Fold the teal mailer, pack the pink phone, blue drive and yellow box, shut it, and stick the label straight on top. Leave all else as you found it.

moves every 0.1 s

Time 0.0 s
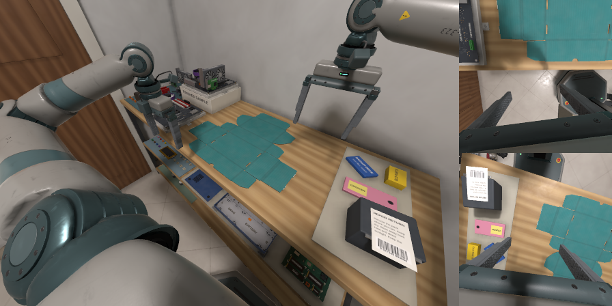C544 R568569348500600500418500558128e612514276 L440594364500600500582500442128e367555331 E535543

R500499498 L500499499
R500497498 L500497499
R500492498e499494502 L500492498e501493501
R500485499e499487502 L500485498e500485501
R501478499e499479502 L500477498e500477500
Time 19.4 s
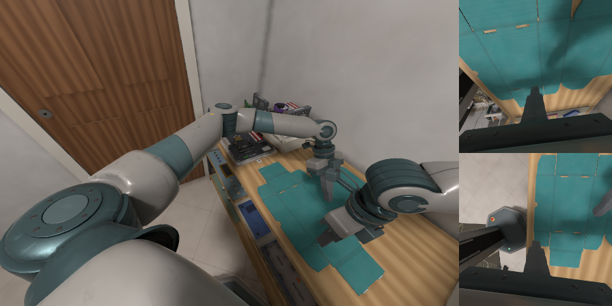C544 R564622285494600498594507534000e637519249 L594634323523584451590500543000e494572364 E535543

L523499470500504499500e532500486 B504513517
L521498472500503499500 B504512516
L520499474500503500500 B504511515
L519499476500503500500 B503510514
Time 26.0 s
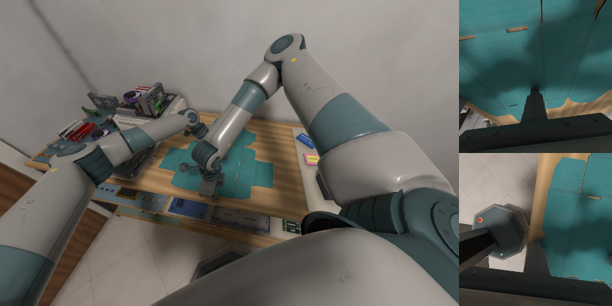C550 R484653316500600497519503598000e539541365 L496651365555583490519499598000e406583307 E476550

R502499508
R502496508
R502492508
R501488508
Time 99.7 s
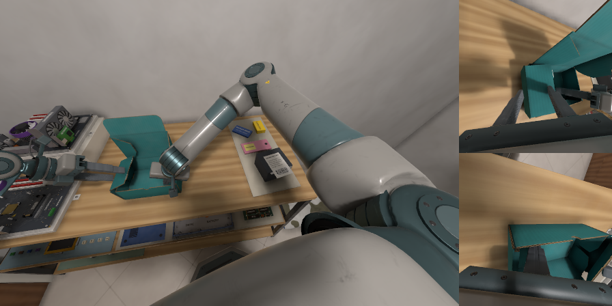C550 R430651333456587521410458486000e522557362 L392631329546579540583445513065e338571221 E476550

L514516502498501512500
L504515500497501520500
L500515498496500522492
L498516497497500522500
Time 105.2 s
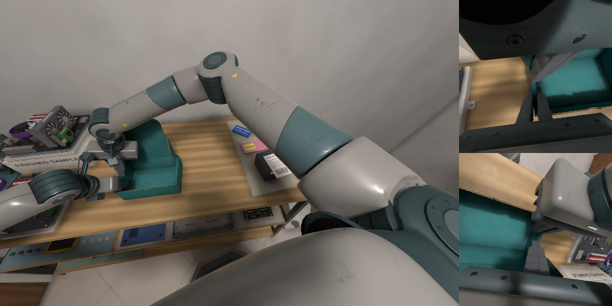C550 R391634332466594499411467469000e494546349 L391644325493588548599500515009e340574230 E476550

hold
hold
hold
R507499499500500498500 L502499500500500500495
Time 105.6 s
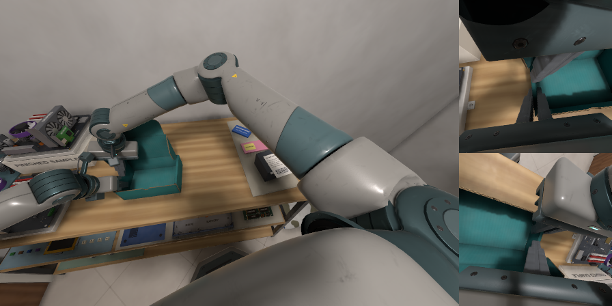C550 R391634332465594499411467469000e494546349 L391644325493588548599500515009e340574230 E476550

R515480498 L502499500500500500495
R533471496e525472512 L502499500500500500495
R549467495e538465517 L502499499500500500531
R561476494
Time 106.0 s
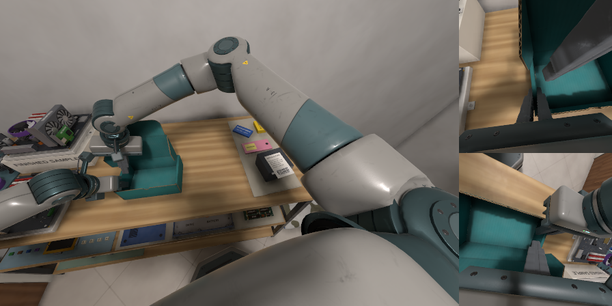C551 R402626330467594499410468469000e504538352 L392644324493588548599499515009e341574230 E476550

R564484495 L503496498
R564490497 L502480491
R564493498 L502462482
R563495499499502499500 L497451475501500501500
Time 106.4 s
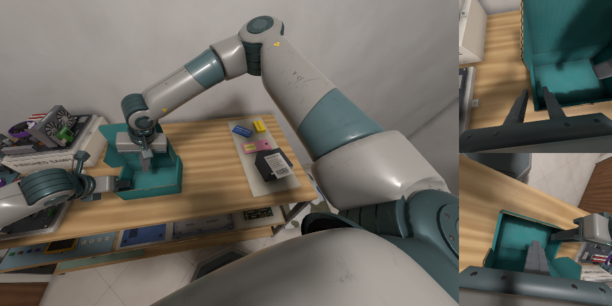C551 R424622329466594499410468469000e522531358 L393638321493587548599499515040e340571227 E476550

R562497499499506498500e548491510 L490450472502500501500
R558498500498512497500e543491507 L476458471503500501500
R554498500497517496500e537490504 L464467472503500500500
R552499500496520496500e536493503 L455474473504500500500
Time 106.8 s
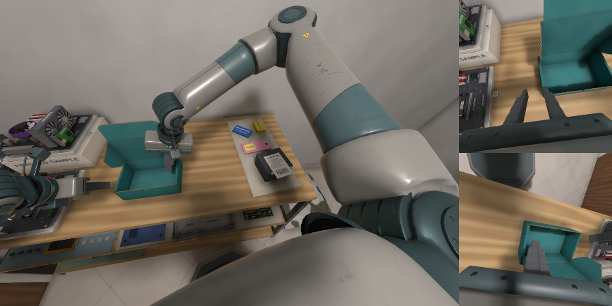C551 R445621330469595502407469482000e538528362 L385623311493586551599500515040e337562211 E476550

R551499501496521496500e535494502 L452477474504500501500
R552499504496521496500 L451478474505500501500
R551500507496521496540 L455479476504500501500
R550500512496521496540 L469485484503499501500
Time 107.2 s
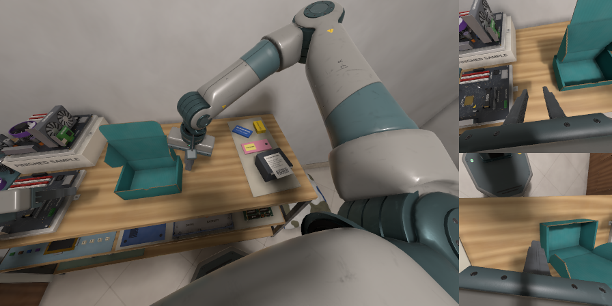C551 R463621331474596504404473509012e553526363 L367615302492583556599500514040e339556187 E476550

R547500517497521496540e538498497
R545500523497521496540e538497495
R542500527497522496540 L501500500
R541500529496522496521
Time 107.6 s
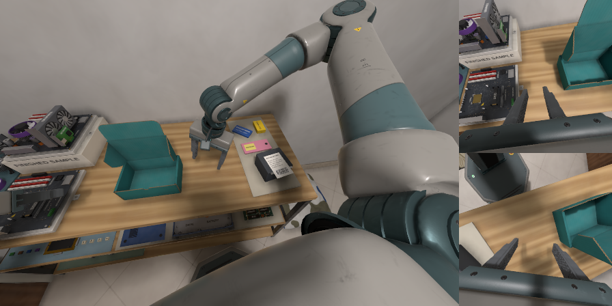C551 R480621339480598507409479535092e568525361 L363613301491582557599500515040e340555183 E476550

R540500530496521496500
R540500531497521496500e534501492
R540500531497521496500 L501499499
R540500531497521496500
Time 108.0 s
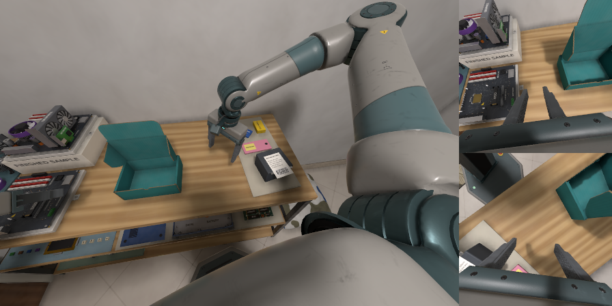C551 R494621350486599507421485560101e582526358 L363613301491582557599500515040e340555182 E476550

R540500531497521496500
R540499531497521496500
R539499531497521496500e526501490
R539500531497522496500
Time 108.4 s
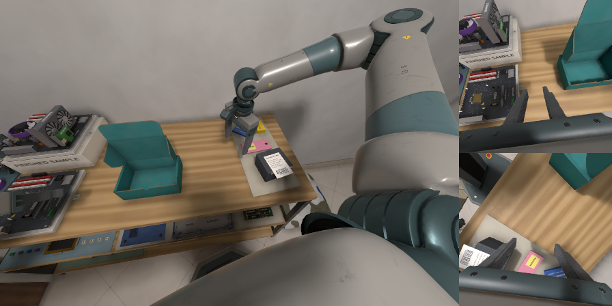C551 R508621362492600505439492579101e594528355 L363613300491582557599500515040e340555182 E476550

R539500531497522496500
R540500531497521496500
R540501531497520496500
R541504532498517497500e517504492
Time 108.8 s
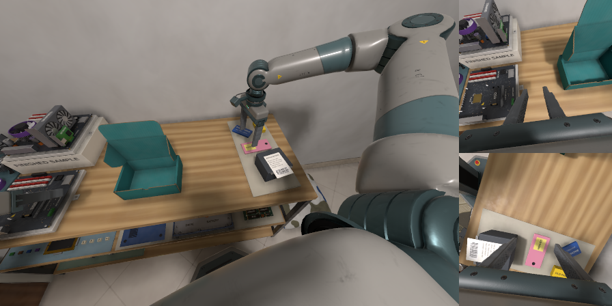C551 R522621374498600502463498593101e602530351 L363613301491582557599500515040e340555182 E476550

R540510532499513498500
R532526525500507498500
R521540515500503499500
R510534506
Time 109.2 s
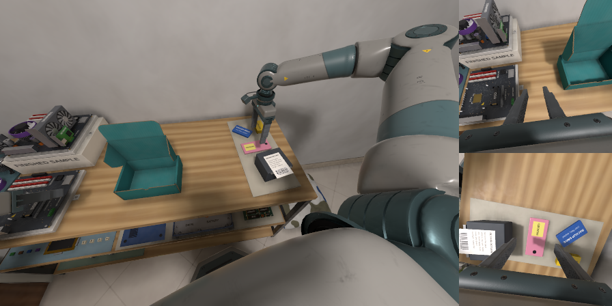C551 R534630383500600500474500597101e607535350 L363613301491582557599500515040e339555182 E476550

R504517502
hold
hold
hold
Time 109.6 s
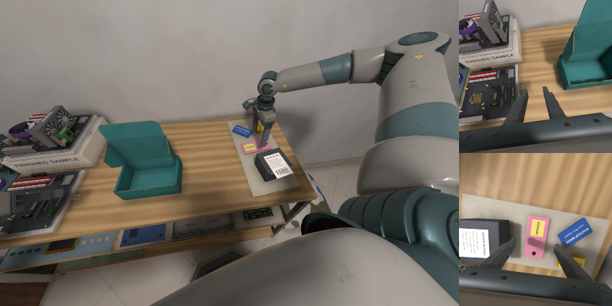C551 R535634384500600500474500597101e607537350 L363613300491582556599500515040e340555182 E476550

hold
hold
R499499499
hold
hold
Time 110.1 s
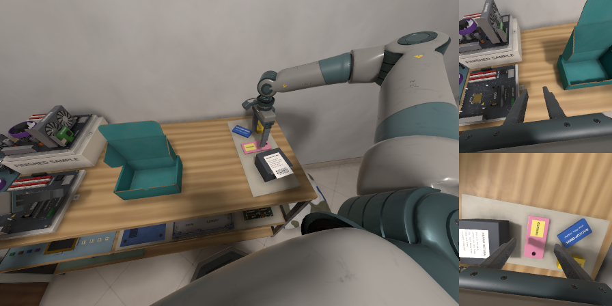C551 R534634384500600500474500597101e607537350 L363613300491582556599500515040e340555182 E476550

hold
R500514500e496512504
R500528501e495522506
R500534501
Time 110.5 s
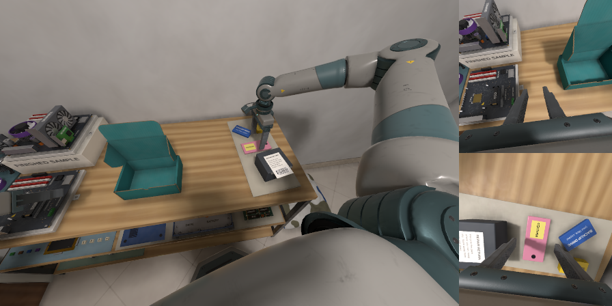C551 R534641384500600500474500597101e606540351 L363613301491582556599500515040e340555183 E476550

R500530501
R501525500
R501520499
R501512499500500500500
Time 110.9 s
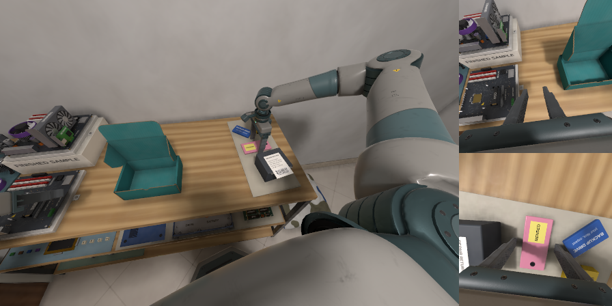C551 R534650384500600500474500597101e604546352 L363613300491582556599500515040e340555182 E476550

R500505500
hold
hold
hold
R501499499500500500467
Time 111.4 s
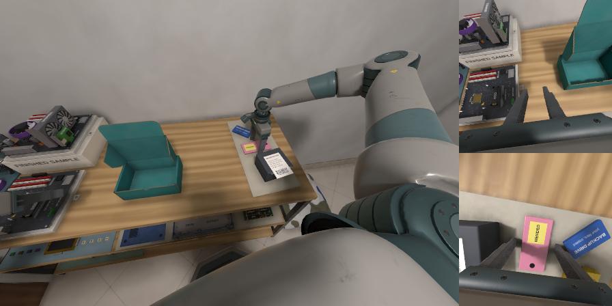C551 R534651384501600500474500597101e604547353 L363613300491582556599500515040e340555182 E476550

hold
hold
hold
hold
hold
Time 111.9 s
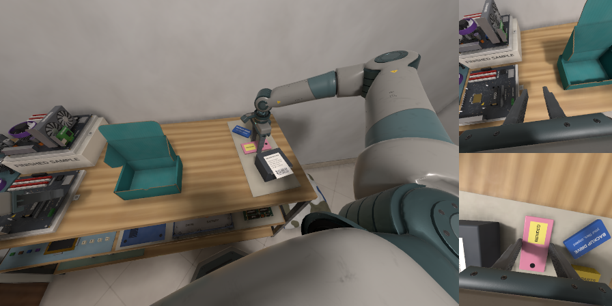C551 R534651384501600500474500597071e604547353 L363613300491582556599500515040e340555182 E476550

R500476499500500500497
R500453499
R498436498e509472492
R495435493e505470493
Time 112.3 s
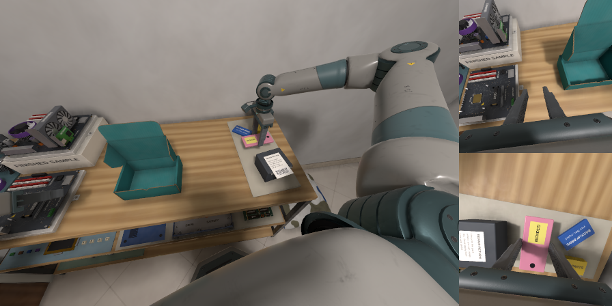C551 R534635384500600500474500597071e607541351 L363613300491582556599500515040e340555182 E476550

R484446483500500500500
R472460471500501500500
R463478460
R458490455500502500500e471488513
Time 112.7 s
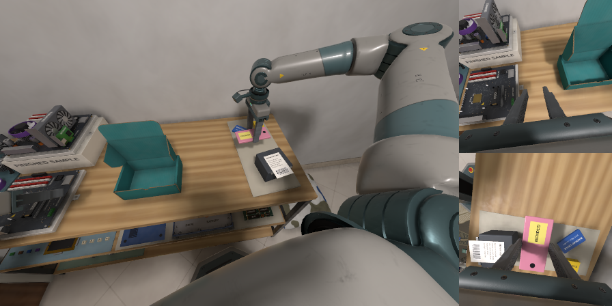C551 R523622373501600501475500597071e604533351 L363613301491582556599500515040e340555182 E476550

R456497452499502500500e466488515
R455499452499502501500e460490516
R456499452499502501500e457493516
R456499452500502501500e453493515
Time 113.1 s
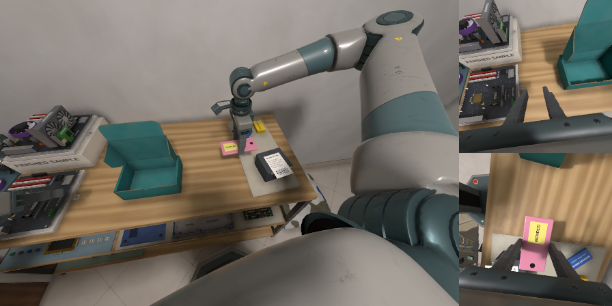C551 R507622356500600500478500598071e590529356 L363613300491582556599500515040e340555182 E476550

R456499452500502501500e448493514
R456499452500502501500e444493512
R456499452499502501500e441493510
R456499453499502500500
